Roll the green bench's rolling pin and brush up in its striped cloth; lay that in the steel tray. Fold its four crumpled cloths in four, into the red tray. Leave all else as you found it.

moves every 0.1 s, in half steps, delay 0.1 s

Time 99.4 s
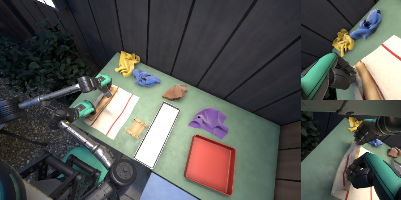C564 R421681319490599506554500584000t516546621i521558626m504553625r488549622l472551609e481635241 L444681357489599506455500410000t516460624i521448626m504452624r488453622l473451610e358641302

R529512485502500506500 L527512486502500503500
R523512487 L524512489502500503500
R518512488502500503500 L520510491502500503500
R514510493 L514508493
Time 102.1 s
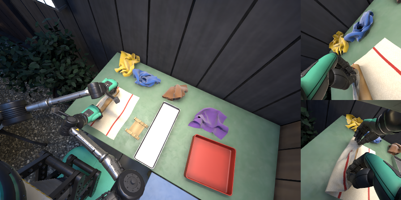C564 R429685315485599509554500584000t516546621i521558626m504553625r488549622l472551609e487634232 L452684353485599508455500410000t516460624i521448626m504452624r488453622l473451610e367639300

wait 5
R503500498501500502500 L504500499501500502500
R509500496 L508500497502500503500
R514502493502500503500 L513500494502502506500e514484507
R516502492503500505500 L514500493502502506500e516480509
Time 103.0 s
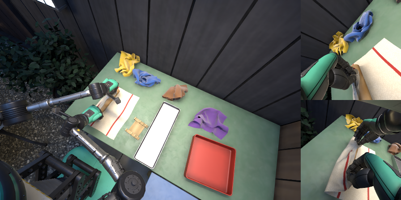C564 R430685314485598510554500584000t516546621i521558626m504553625r488549622l472551609e488634231 L453685352483598509455500411000t516460624i521448626m504452624r488453622l473451610e368639300

R519504489504500507500 L517502493504500507500e523480506
R522506490504500509500 L520504491504500507500e529480500
R524506489504500509500 L524504489503500508500e532480498
R523506487506500508500 L524504489503500508500e534478496
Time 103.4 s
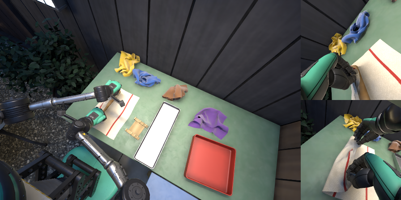C564 R434686312479597513554501584000t516546621i521558626m504553625r488549622l472551609e492632226 L456685351478597511455500411000t516460624i521448626m504452624r488453622l473451610e372634301

R523510487506500508500 L523508487504500509500e534478494
R522510490506500508500 L522506490506500508500e535476491
R519510489504500507500 L519508492504500507500e534478489
R515510490504500507500 L517506493504500507500e531480489
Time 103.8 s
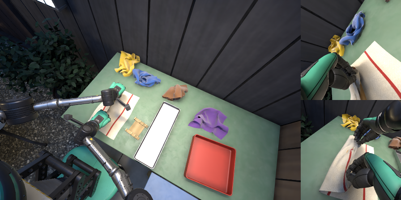C564 R439687310474595516554500584000t516546621i521558626m504553625r488549622l472551609e495631219 L461687349472595514455500411000t516460624i521448626m504452624r488453622l473451610e380630299

R512508492 L513506494e525482490
R508506494502500503500 L508504494502500503500e517486493
hold
R502502499
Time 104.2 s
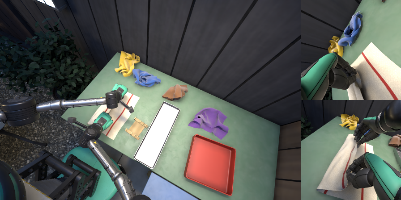C564 R441689309471594518554500584000t516546621i521558626m504553625r488549622l472551609e497629215 L463688347469594516455500411000t516460624i521448626m504452624r488453622l473451610e385626297

hold
hold
Rt501509496i499489496m501498498r499502500l500502501 L501502502t501484494i499510496m501501499r499497500l499498500
R498500497t499494501i500500499m500508500r500508500l499509501 L504502502t500498498i500496499m500490501r499489501l497488501
R498500494t499478503i500512500m500514500r500519501l499522500 L505500504t499515501i500485501m500477502r499479502l497478501e508488502
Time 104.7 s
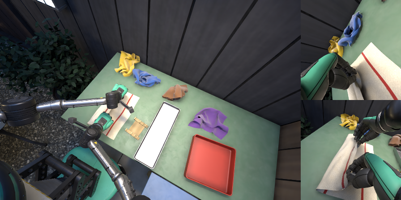C564 R441689309471594518554500584000t516546621i521558626m504553625r488550622l472552609e497629214 L463688348469594515455500411000t516460624i521448626m504452624r488453622l473450610e385626297

R497500492t499473503i500515500m500517501r500520500l500522500 L505500504t499522501i500482500m500474502r500479500l501475499e509484503
R500498493t499478502i500515500m500514501l501514499 L506500505t499521501i500485499m500483500r501487499e513484501
R500498490t499490500m500509500r500509499l501507499 L508500504t500510500i500490499r501492498e517484496
R501496487i500503500 L512498507t500503500r500494499e520482491
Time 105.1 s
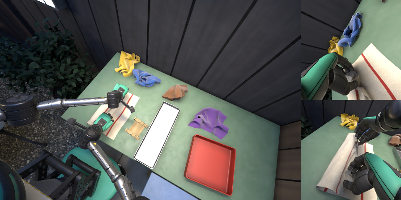C564 R441689308471594518554500584035t515522625i521572626m504571625r487570622l472575610e497629214 L464688349469594516455500411035t515479624i520431626m504426626r487430622l472425609e387623297

R503494486t500499500 L514494507e524480486
R504490485 L515492504e528478484
R504486485r500501500 L513486505500502500500e524478489
R509480484500498500500 L511480505499504498500e501488509
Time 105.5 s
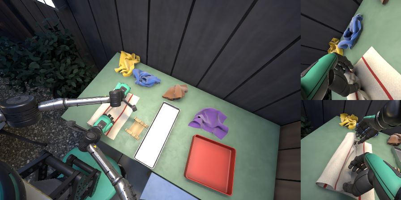C564 R441688305471594518554500584042t515518624i521575626m504575625r487575621l472577609e498628211 L467688350469594515455500411042t515482624i521425625m504425625r487425621l472422609e392619294

R513476484499494498500 L503476505496506493500e473502535
R520466484497486495500 L492470506492512488500e438510566
R528458484494482492500 L482462505490516485500e420504578
R531454481494482492500 L473458504490518485500e418494575
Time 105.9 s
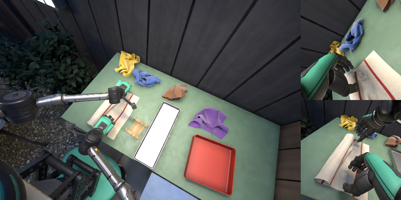C564 R444683301472595517550500587042t515518625i521575626m504575625r487576621l472577609e501623208 L468683351474595514451500413042t515482624i521425625m504425625r487424621l472422609e387618301

R531454481496484493500 L472458502491516487500e429486563
R528462484497486495500 L477464501493512490500
R521474488498490497500 L484474501494508495500
R511486495 L491484501
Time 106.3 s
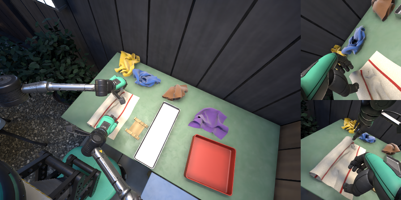C564 R450674297475596510539500592042t515518625i521575626m504575625r487576621l472577609e505614203 L463674351484598512441500419042t515482624i521425625m504425625r487424621l472422609e372616314

hold
L500500500499500498500
L500500500
hold
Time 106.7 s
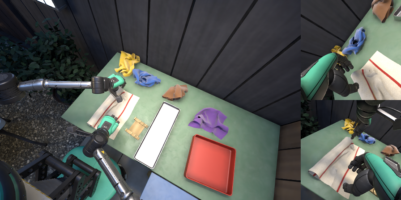C564 R452672297476597510537500593042t515518625i521575626m504575625r487576621l472577609e506612201 L463673351486598510440500420042t515482624i521425625m504425625r487424621l472422609e370616315

hold
R503498498500498500500 L496500498500504500500
R509498496500496500500 L494502495501510497500
R515498494499492498500 L488502493498516494500
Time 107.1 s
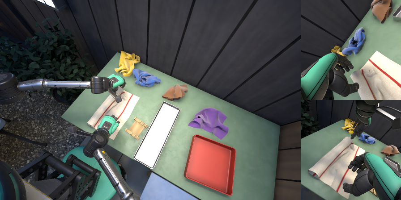C564 R452672296476597509537500593042t515518625i521575626m504575625r487576621l472577609e506612201 L462673351486599510439500421042t515482624i521425625m504425625r487424621l472422609e369616315

R520498491501490497500 L484504491499522491500
R527496489501488497500 L480504489498526489500
R528496488500486500500 L479506487498528489500
R529496490500486500500 L478504486497530488500
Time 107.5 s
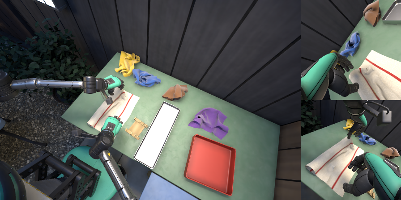C564 R457672294477597507530500596042t515518625i521575626m504575625r487576621l472577609e507608197 L459673349495599511427504432042t515482624i521425625m504425625r487424621l472422609e361618318

R531498489501484497500 L477506487497530488500
R531498489501484497500 L478504489498530487500e445498511
R530496487499486498500 L478506489498532487500
R530496487500486500500 L478504489497532488500
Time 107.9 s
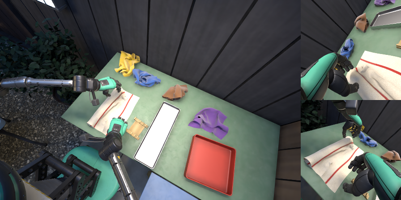C564 R463671292477597505519499598042t515518625i521575626m504575625r487576621l472577609e507603192 L455675347506599510414510450042t515482624i521425625m504425625r487424621l472422609e349620321

R530496487500486500500 L477508487498530489500
R531498489499486498500 L479506487498530489500
R529498490501484497500 L479506487497532488500
R531496489501484497500 L479506490497532488500
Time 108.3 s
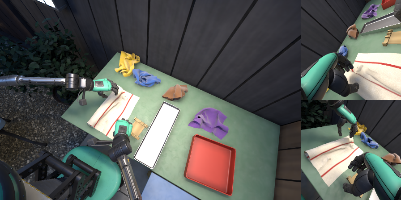C564 R469671290478597503510499599042t515518625i521575626m504575625r487576621l472577609e507599188 L452676344514599507407516467042t515482624i521425625m504425625r487424621l472422609e339619322

R530496487500486500500 L478506489497530488500
R530496487500486500500 L478506489497530488500
R530498487499486498500 L478506489497530488500
R530496487501484497500 L479506490497530488500
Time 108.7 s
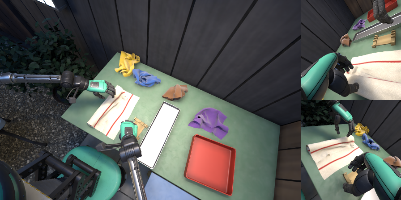C564 R475670287479598501499499600042t515518625i521575626m504575625r487576621l472577609e507596185 L448677342524597501404524488042t515482624i521425625m504425625r487424621l472422609e333617322

R529496490499484498500 L480504489497532488500
R529496490499484498500 L480506489499532488500
R531498489499486498500 L480506489498532487500
R530498487501486497500 L480506489498532487500
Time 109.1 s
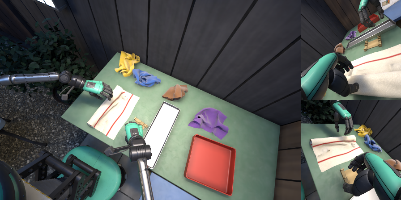C564 R482670284480598498487500599042t515518625i521575626m504575625r487576621l472577609e506594183 L443678339532594494406533511042t515482624i521425625m504425625r487424621l472422609e329621320

R530496487502486499500 L479504487497532488500
R530496487500484500500 L478506489498532489500
R528496488499484498500 L480506489499530488500
R528498491499486498500 L484504491499528488500
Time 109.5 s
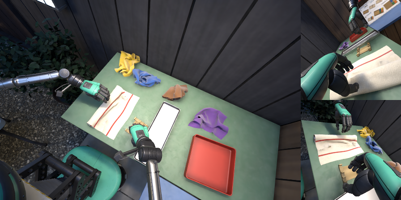C564 R489669281482598496476499597042t515518625i521575626m504575625r487576621l472577609e506593182 L439679336538591484414541531042t515482624i521425625m504425625r487424621l472422609e329627317

R525498490499490498500 L486504493498524489500
R517498493502492499500 L488504493497518492500e513502501
R511498495502494499500 L491502494499514496500
R506498498500496500500
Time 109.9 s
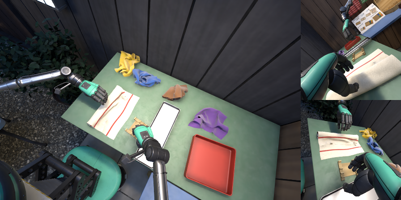C564 R493669280483599495469499595042t515518625i521575626m504575625r487576621l472577609e506593181 L436680335541588477423547543042t515482624i521425625m504425625r487424621l472422609e332629315

hold
L500500500
hold
R499500498 Li500499500
Lt515495501i501489500m500495501r500499501
Lt541473493i503468496m500479503r500487502l499496500
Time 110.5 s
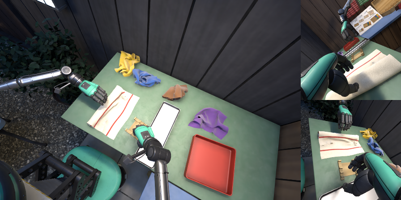C564 R494669280483598495468500595042t515518625i521575626m504575625r487576621l472577609e506593182 L436680334541588476424547545042t515482624i521425625m504425625r487424621l472422609e333629316

Lt551452477i504450486m500446495r498463497l495485497
Lt535437461i505448474m500441485r496446485l491471490
Lt500437455i503469480m501454480r496449476l490464481
Lt487460470i502487489l493473481
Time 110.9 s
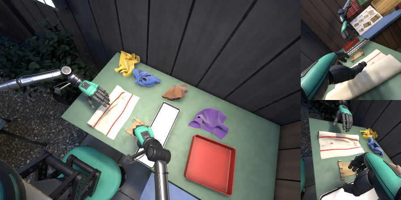C564 R494669280483598495468500595042t515518625i521575626m504575625r487576621l472577609e506593182 L436680334541588476424547545048t570437604i525374612m504374622r485387619l467406606e333629316

Li501493493m500490491
Lt492496500m500492492r500495495l499495494
L500500500t496497498l499497497
L500508500499500498500t499500500
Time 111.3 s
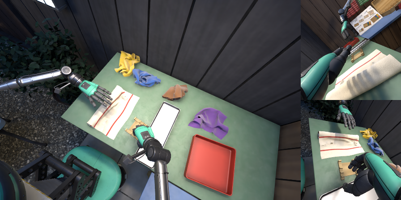C564 R494669280483598495468500595042t515518625i521575626m504575625r487576621l472577609e506593182 L436680334541588476424547545028t557397574i527358598m504350605r482357599l460379587e333629316

L502516499l500499499
L503528498498500497500
L505536497497500495500
L505546497497500495500
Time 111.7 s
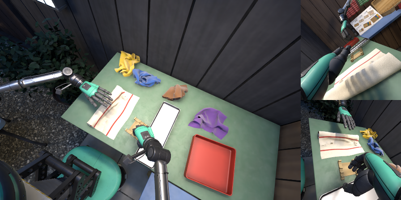C564 R494669280483598495468500595042t515518625i521575626m504575625r487576621l472577609e506593182 L436683334542588476425548545030t556396574i527357597m504346602r483355597l460377585e334631315

L507550496497500495500
L507550496497500495500t500499500
L505544497497500495500
L503532498498500497500
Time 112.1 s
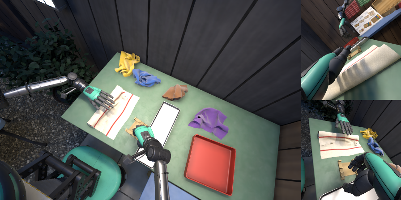C564 R494669280483598495468500595042t515518625i521575626m504575625r487576621l472577609e506593182 L438693333545585473427552543030t556397574i527357597m504346602r483355597l460377585e341635311

L503522498
hold
L500504500500500500500
hold
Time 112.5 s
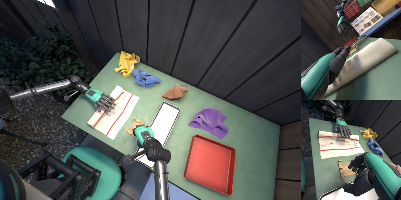C564 R494669280483598495468500595042t515518625i521575626m504575625r487576621l472577609e506593182 L438698333546584472428554543029t556396574i527357597m504346602r483355597l460377585e345637309

hold
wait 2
L500502500
L500506500
L500510500
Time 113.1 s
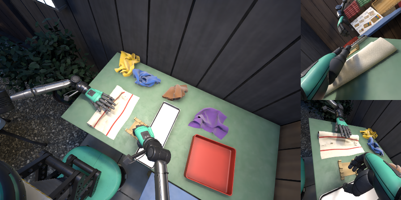C564 R494669280483598495468500595042t515518625i521575626m504575625r487576621l472577609e506593182 L438699333546584472428554543029t556396574i527357597m504346602r483355597l460377585e345637309

L500512500
L502510499
L502510499
L500510500502500499500
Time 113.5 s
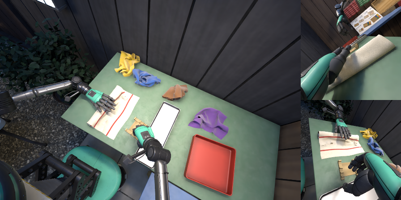C564 R494669280483598495468500595042t515518625i521575626m504575625r487576621l472577609e506593182 L438701333546584472428554543029t556396574i527357597m504346602r483355597l460377585e347637309

L500512500
L500512500
L500510500
L500510500
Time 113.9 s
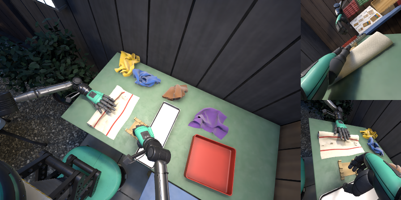C564 R494669280483598495468500595042t515518625i521575626m504575625r487576621l472577609e506593182 L439703333547584472428554543029t556396574i527357597m504346602r483355597l460377585e350638308

L500512500
L500498500t499501502
hold
hold
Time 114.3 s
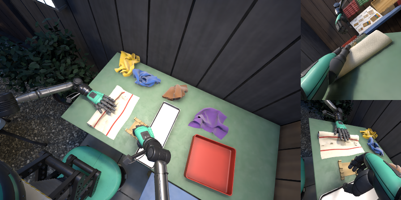C564 R494669279483598495468500595042t515518625i521575626m504575625r487576621l472577609e506593182 L439704333547584472428555543029t556395573i527357597m504346602r483355597l460377585e351638308

hold
hold
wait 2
L500502500t500501502
L498504501
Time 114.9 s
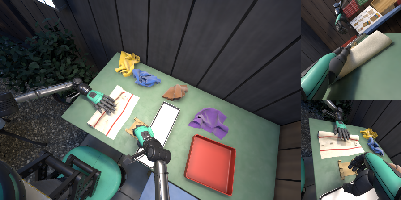C564 R494669280483598495468500595042t515518625i521575626m504575625r487576621l472577609e506593182 L439704333547584472428554543029t555396574i527357597m504346602r483355597l460377585e350638308

L497504502
L495502503t500501502
L490504507
L486504507
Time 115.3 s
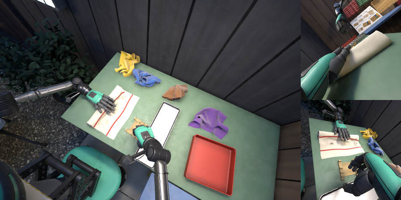C564 R494669279483598495468500595042t515518625i521575626m504575625r487576621l472577609e506593182 L438704333547584472428554543029t555396574i527357597m504346602r483355597l460377585e350638308

L484504508
L484504508
L483504511
L483504511
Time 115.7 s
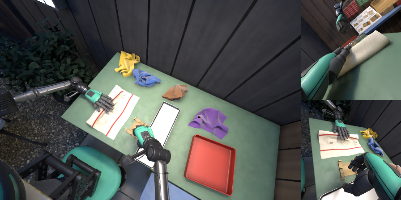C564 R494669280483598495468500595042t515518625i521575626m504575625r487576621l472577609e506593182 L435704335547584472428555543029t556396574i527357597m504346602r483355597l460377585e349638308

L485504510
L482506512
L477506516t501501501
L473506521
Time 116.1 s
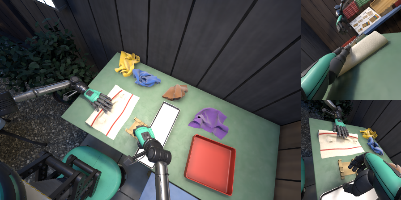C564 R494669279483598495469499595042t515518625i521575626m504575625r487576621l472577609e506593181 L433704335547584472429555544029t555396575i527357597m504346602r483355597l460377585e349637308

L468508527
L463510530
L495502506499500498500 B500500500
Lt501501500 B500500500
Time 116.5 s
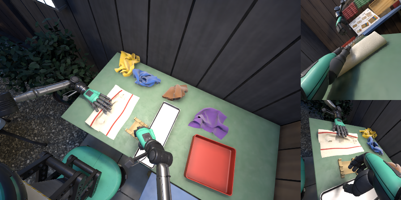C564 R495669278483598495469499595042t515518625i521575626m504575625r487576621l472577609e506593181 L433704335547584471429555545030t555396575i527357597m504346602r483355597l460377585e349637308

L493502507499500498500
Lt502501500
Lt501500500
L498502504 B500500500
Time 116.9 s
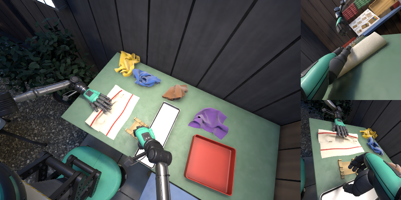C564 R494669279483598495468499595042t515518625i521575626m504575625r487576621l472577609e506593181 L433704335547583471430556545030t556397575i527357597m504346602r483355597l460377585e350637308

L502504499t499499499
L505502494500500500500
L507500488
hold
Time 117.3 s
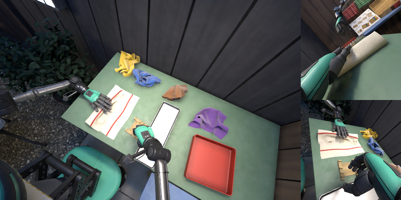C564 R494669280483598495468500595042t515518625i521575626m504575625r487576621l472577609e506593182 L433704335547583471430556544030t556396574i527357597m504346602r483355597l460377585e348638308

hold
hold
hold
L498492501501500502500
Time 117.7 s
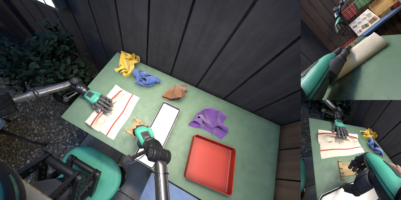C564 R494669279483598495468500595042t515518625i521575626m504575625r487576621l472577609e506593181 L435704333547583471430556545029t556396574i527357597m504346602r483355597l460377585e348638307

L498484501502500503500
L497476502504500507500
L496470505504498509500
L494468509505498511500
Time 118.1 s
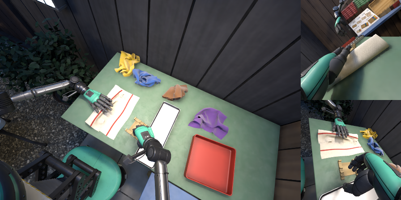C564 R494669279483598495468500595042t515518625i521575626m504575625r487576621l472577609e506593181 L434701333545585472429553546029t556396574i527357597m504346602r483355597l460377585e345638308

L494474509505498511500
L493484507508498512500
L493492507509498513500
L493496507509498513500
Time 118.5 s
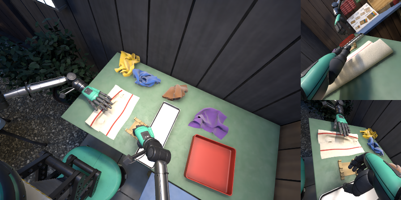C564 R494669279483598495468500595042t515518625i521575626m504575625r487576621l472577609e506593181 L433696335538589476424545547029t556396574i527357597m504346602r483355597l460377585e339636311

L495498506506498513500
L495500506504498509500
L498500504503500505500
L498500501502500503500
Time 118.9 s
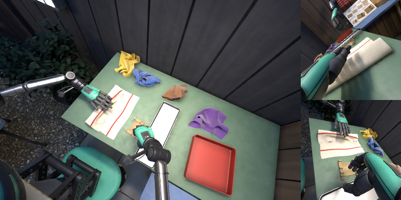C564 R494669279483598495468500595042t515518625i521575626m504575625r487576621l472577609e506593181 L431696337531593481420536547029t556396574i527357597m504346602r483355597l460377585e337633313

hold
hold
hold
L500502500
L500506500
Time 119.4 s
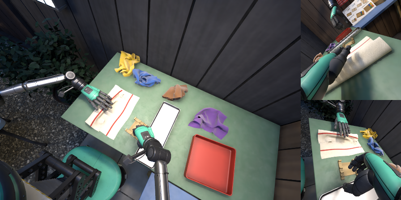C564 R494669279483598495468500595042t515518625i521575626m504575625r487576621l472577609e506593181 L431696337529594482419534548029t556396574i527357597m504346602r483355597l460377585e336633313

L500510500
L500510500
L500510500
L500510500
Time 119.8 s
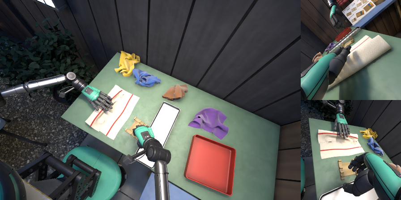C564 R494669279483598495468500595042t515518625i521575626m504575625r487576621l472577609e506593181 L431698337529594482419534548029t556396574i527357597m504346602r483355597l460377585e337634312

L500512500
L500512500
L500512500
L500512500
